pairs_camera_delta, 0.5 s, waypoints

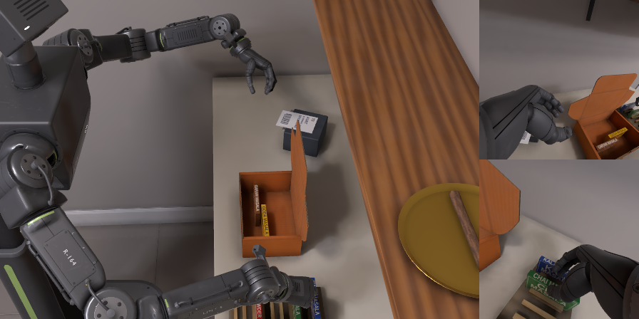R 132 305 1302, -1 42 91, 100 -2 2, 22, tips 13 22 105, 20 56 105, 6 56 106, -8 34 55, -18 32 50. L 56 -191 1547, -1 100 -2, -100 -1 -6, 26, tips 13 -20 105, 18 -59 105, 3 -58 105, -10 -59 102, -23 -61 92. Base. Camera 1230, -1 -71 -71

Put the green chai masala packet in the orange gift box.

R: position x=+0 y=+23 z=+24 rotation rx=+0.5 ry=-0.4 rz=-0.3 grip=-1 thumb thumb_x=-1 thumb_y=+0 thumb_z=+0 index index_x=+0 index_y=+0 index_z=+0 middle middle_x=+0 middle_y=+0 middle_z=+0 ring ring_x=+0 ring_y=+0 ring_z=+0 little little_x=+0 little_y=+0 little_z=+0 | L: position x=+0 y=+0 z=+0 grip=+1 thumb thumb_x=+0 thumb_y=+0 thumb_z=+0 index index_x=+0 index_y=+0 index_z=+0 middle middle_x=+0 middle_y=+0 middle_z=+0 ring ring_x=+0 ring_y=+1 ring_z=+0 little little_x=+0 little_y=+0 little_z=+0 | base forward=+0 left=+0 turn_left=+0.0
